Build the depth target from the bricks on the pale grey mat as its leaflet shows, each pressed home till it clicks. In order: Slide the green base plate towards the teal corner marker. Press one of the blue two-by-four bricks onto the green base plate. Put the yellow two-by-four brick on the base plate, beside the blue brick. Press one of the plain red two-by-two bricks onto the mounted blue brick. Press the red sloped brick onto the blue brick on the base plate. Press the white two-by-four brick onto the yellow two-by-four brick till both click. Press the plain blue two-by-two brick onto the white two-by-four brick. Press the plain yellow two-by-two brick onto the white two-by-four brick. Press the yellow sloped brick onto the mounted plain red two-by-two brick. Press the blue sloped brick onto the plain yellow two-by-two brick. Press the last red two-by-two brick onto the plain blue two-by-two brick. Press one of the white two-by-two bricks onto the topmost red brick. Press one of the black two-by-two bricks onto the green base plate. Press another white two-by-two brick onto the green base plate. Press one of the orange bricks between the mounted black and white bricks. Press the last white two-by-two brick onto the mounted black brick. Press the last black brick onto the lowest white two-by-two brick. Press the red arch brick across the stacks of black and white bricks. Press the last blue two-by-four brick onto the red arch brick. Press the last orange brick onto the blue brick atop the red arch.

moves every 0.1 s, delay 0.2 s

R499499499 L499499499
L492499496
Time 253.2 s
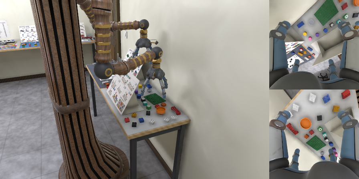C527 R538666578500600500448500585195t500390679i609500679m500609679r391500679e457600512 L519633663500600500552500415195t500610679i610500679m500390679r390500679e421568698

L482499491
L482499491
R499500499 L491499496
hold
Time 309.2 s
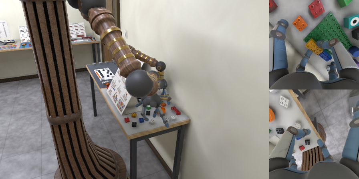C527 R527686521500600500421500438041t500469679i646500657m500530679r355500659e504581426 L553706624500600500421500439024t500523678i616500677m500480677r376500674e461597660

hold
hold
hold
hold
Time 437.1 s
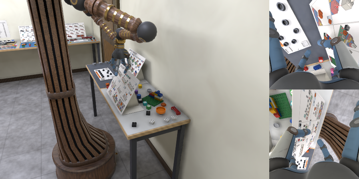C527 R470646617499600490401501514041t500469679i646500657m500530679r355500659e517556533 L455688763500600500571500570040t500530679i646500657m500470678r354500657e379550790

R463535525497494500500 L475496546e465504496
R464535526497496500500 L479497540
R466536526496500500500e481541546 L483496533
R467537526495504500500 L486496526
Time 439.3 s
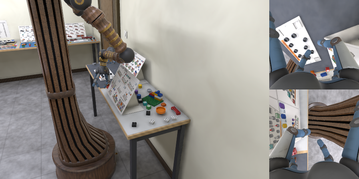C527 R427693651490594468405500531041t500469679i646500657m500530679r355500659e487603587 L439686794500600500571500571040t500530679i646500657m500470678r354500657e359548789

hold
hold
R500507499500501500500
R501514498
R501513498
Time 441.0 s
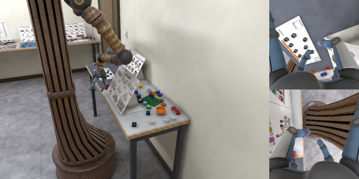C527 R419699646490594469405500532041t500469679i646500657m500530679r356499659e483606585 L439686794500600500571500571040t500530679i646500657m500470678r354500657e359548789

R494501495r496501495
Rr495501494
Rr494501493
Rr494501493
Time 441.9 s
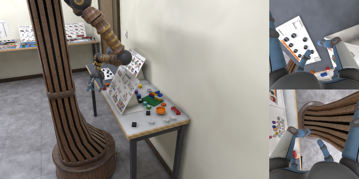C527 R417698644490594468405500532041t500469679i646500657m500530679r355500659e483606584 L439686794500600500571500571040t500530679i646500657m500470678r354500657e359548789

R509496525508515497500r499500499
R512503534511520494500r500499500
R514507539513523492500
R512508539513523491500r497500497e481512496
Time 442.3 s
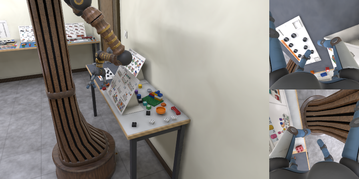C527 R421696655489598481414501551041t500469679i646500657m500530679r356500659e482607582 L439686794500600500571500571040t500530679i646500657m500470678r354500657e359548789

R511508536511521491500
R509507529509517492500
R507506522507514493500
R505503515505510494500
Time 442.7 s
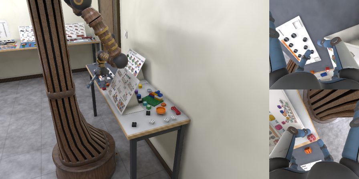C527 R426699672498600498434501575041t500469679i646500657m500530679r356500660e474612581 L439686794500600500571500571040t500530679i646500657m500470678r354500657e359548789

R503502509504506496500
R501501504
hold
R499499499501500499500
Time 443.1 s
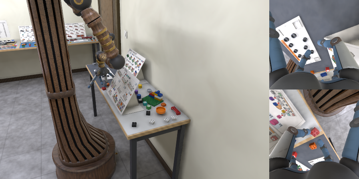C527 R428701677504600503443500582041t500469679i646500657m500530679r357500660e470613582 L439686794500600500571500571040t500530679i646500657m500470678r354500657e359548789

hold
hold
R499508499
R499515500
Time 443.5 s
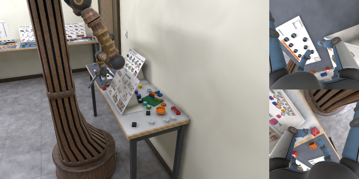C527 R428701677504600503443500582041t500469679i646500657m500530679r357500660e470613582 L439686794500600500571500571040t500530679i646500657m500470678r354500657e359548789

R499516500
R499514499500500500500t500504500m500497500r497500498
R499511498t500506500m500495500
R500507498m500495500
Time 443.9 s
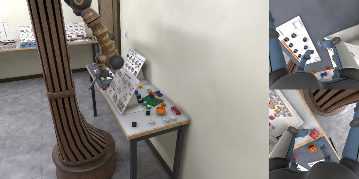C527 R428708678504600503443500582040t500470679i646500657m500530679r356500660e468614583 L439686794500600500571500571040t500530679i646500657m500470678r354500657e359548789

R500503499t500506500m500494500
Rt500506500m500494500
Rt500501500m500497500
R499498498t500512493i497500503m500483490r503500503
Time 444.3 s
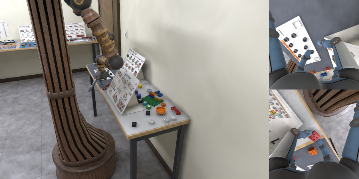C527 R428710678504600503443500582029t500477680i646500657m500525680r354500657e467615584 L439686794500600500571500571040t500530679i646500657m500470678r354500657e359548789

R499491498t500523484i493500506m500467477r507500506
R501481499t500532478i493500506m500456466r508500506
R505471501500501500500t500530479i492500506m500458468r508500506
R510464504500502500500i492500506r508500506
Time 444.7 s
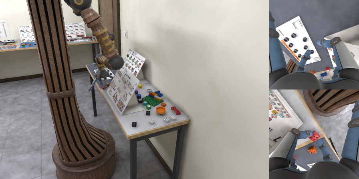C527 R428705678504600503442500582025t500479678i641500662m500523678r360500662e469614583 L439686794500600500571500571040t500530679i646500657m500470678r354500657e359548789

R519458509500504500500i492500506m500458468r508500505
R528453513499505500500i492500505r508500505
R532451514499506500500t500529481i492500505r508500505
R532452515500506500500i492500505r508500505
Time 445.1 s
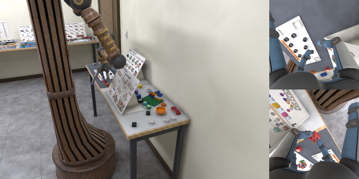C527 R438684682504600503448500585024t500479678i630500670m500523678r370500669e474612583 L439686794500600500571500571040t500530679i646500657m500470678r354500657e359548789

R532452515500506500500i492500505r508500505
R532451514500506499500i493500504r509500504
R532452514500506499500r507500504
R532453515500506500500r506500503
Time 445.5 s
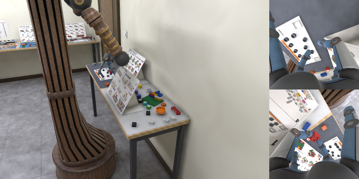C527 R451665689505600503455500589024t500479678i622500675m500523678r379500674e479608588 L439686794500600500571500571040t500530679i646500657m500470678r354500657e359548789

R537456515500507500500
R542463512500509499500i498500501e524478516
R547484499500514500500e534474500
R551505486500520500500e532478482
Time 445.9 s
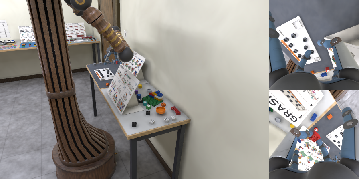C527 R467646695505600502465500594024t500479678i620500676m500523678r384500677e488600595 L439686794500600500571500571040t500530679i646500657m500470678r354500657e359548789

R553516478500524500500e514493474
R551520475500525500500e500504473
R549521475500524500500
R550521476500524499500
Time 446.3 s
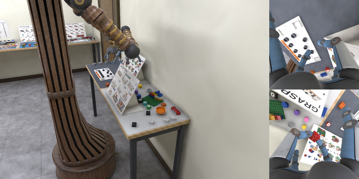C527 R491652687505600500499500600024t500479678i619500676m500523678r384500677e495596584 L439686794500600500571500570040t500530679i646500657m500470678r354500657e359548789

R550521477500524499500
R549521475500524499500
R546521470500520499500e496504482
R542519464500516499500e497503478
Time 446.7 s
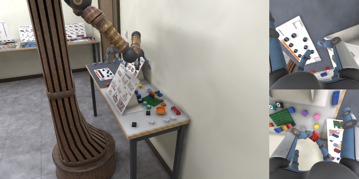C527 R513662677504600498536501593024t500479678i619500676m500523678r384500677e492600576 L439686794500600500571500571040t500530679i646500657m500470678r354500657e359548789

R536518457500511499500e494504474
R532518453500508499500i499500500m501457467e492505472
R531518453500507499500e492503473
R531518452500507499500e493501475
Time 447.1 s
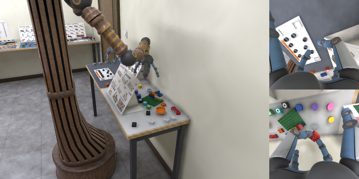C527 R530671659504600497553500585024t500479678i618500676m500523678r384500677e489602563 L439686794500600500571500571040t500530679i646500657m500470678r354500657e359548789

R532519452500507499500i498500501e494500478
R532518453500507500500e494502482
R529517457500507500500e492504488
R525515462500507499500
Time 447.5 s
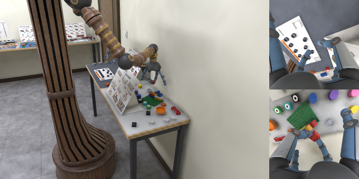C527 R545679638504600497562500578024t500479678i617500677m500523678r384500677e485603553 L439686794500600500571500571040t500530679i646500657m500470678r354500657e359548789

R520513469499506499500
R517512478499506500500
R510512488
R503511495500501499500
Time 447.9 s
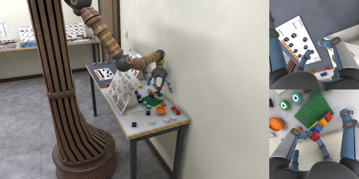C527 R555687624503600496570501571024t500479678i616500677m500523678r384500677e483604550 L439686794500600500571500571040t500530679i646500657m500470678r354500657e359548789

R499509498
R499505499
hold
hold
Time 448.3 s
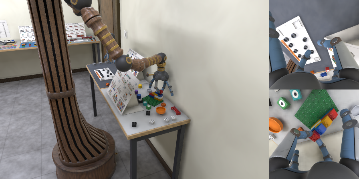C527 R555690624504600496570500571024t500479678i616500677m500523678r384500677e483604550 L439686794500600500571500571040t500530679i646500657m500470678r354500657e359548789

R499501499502501500500
R499501500503501501500
R499502500
R499503499501500500500
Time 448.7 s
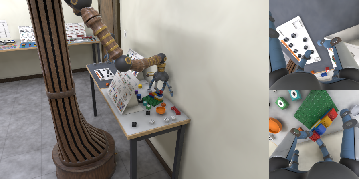C527 R555691624503600498571499570024t500479678i616500677m500523678r384500677e482605550 L439686794500600500571500571040t500530679i646500657m500470678r354500657e359548789

R499503499
R499502498
R499502499
R499502499
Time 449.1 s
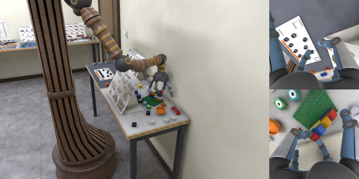C527 R555692624503600499571499570024t500479678i616500677m500523678r384500677e481605550 L439686794500600500571500571040t500530679i646500657m500470678r354500657e359548789

hold
hold
R500501499
R500502499
R499505499
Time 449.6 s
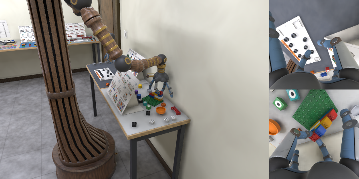C527 R555693624503600499571499570024t500479678i616500677m500523678r384500677e481605551 L439686794500600500571500571040t500530679i646500657m500470678r354500657e359548789

R499507499
R500510499
R500511499
R499511499t500530480m500458469
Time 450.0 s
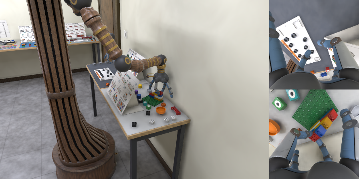C527 R555694624503600499571498570024t500479678i616500677m500522678r384500677e481605551 L439686794500600500571500571040t500530679i646500657m500470678r354500657e359548789

hold
hold
R499507499
R499505499t500523486m500466478
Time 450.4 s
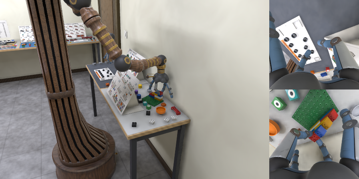C527 R555694624503600499571498570024t500479677i616500677m500523678r384500677e482605551 L438686794500600500571500571040t500530679i646500657m500470678r354500657e359548789

R499503499t500508496m500487494
R499502499t500499500m500500501e503497499
R499502499m500501500e504497500
Rt500499500m500502500
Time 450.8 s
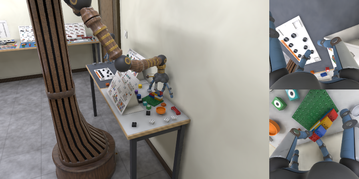C527 R555694624503600499571499570026t500478678i616500677m500523678r384500677e482605551 L439686794500600500571500571040t500530679i646500657m500470678r354500657e359548789

Rt500499499m500502499
R499498498t500496499i506500497m500504499r494500497
R499491498t500494500i517500491m500505500r483500491
R499484497t500495501i523500486r477500486
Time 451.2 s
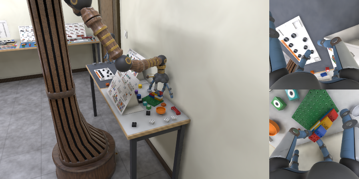C527 R555694624503600499571499570031t500476678i616500677m500526678r384500677e482605550 L439686794500600500571500571040t500530679i646500657m500470678r354500657e359548789

R496481487500499500500i520500486r479500486
R492483475500498500500t500499501i512500491r486500490
R489493461500497500500i509500493r491500493
R486505451500496501500e476505471
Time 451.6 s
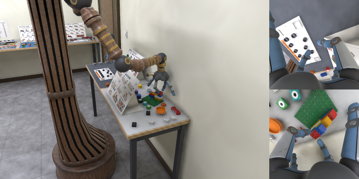C527 R554688621504600499570498571040t500470678i638500664m500530678r361500664e478606545 L439686794500600500571500571040t500530679i646500657m500470678r354500657e359548789

R485510447499497501500i503500497r498500498e474503470
R484510447499497500500e473502472
R484510448499496500500i501500499r499500499
R485511447499496501500r497500497
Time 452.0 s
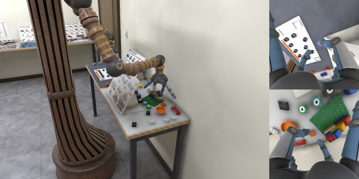C527 R547690597504600499566498575041t500470679i645500659m500530678r356500660e465608531 L439685794500600500571500571040t500530679i646500657m500470678r354500657e359548789

R485511447499497501500
R484510447499497501500
R484510447499496501500
R485510448499496500500e483487470
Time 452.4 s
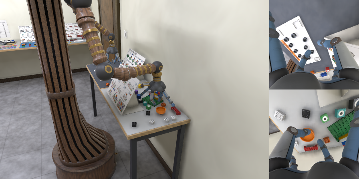C527 R542694577504600498562498578041t500470679i646500657m500530678r357500660e452607518 L439686794500600500571500571040t500530679i646500657m500470678r354500657e359548789

R487509453499497500500r496500496e495476462
R488508458499498501500e507466458
R490506464500498501500e509467465
R492505472e506474475
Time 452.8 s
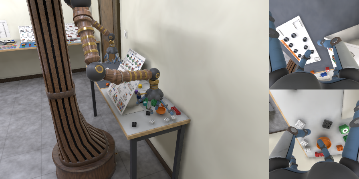C527 R535698555505600497558500582041t500470679i646500658m500530678r357500660e448597502 L439686794500600500571500571040t500530679i646500657m500470678r354500657e359548789

R493503480500499500500e503484485
R495501487500499500500
R498500494
hold
